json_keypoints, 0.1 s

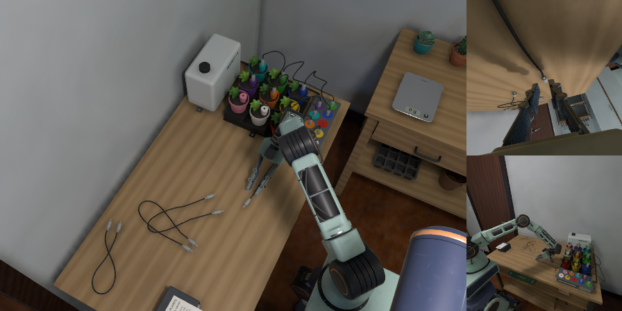R 421 -248 52, 11 75 -65, -99 15 1, 24. Base. Camera 179 416 1511, 22 -44 -87, -89 -46 0
{"arm": {"points": [408.3, -338.0, 129.9, 443.4, -251.3, 51.6, 399.5, -244.6, 51.9]}, "base": [0.0, 0.0, 0.000]}

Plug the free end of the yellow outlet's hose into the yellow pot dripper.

{"arm": {"points": [409.2, -330.4, 123.6, 444.3, -243.4, 45.6, 400.4, -236.6, 46.0]}}
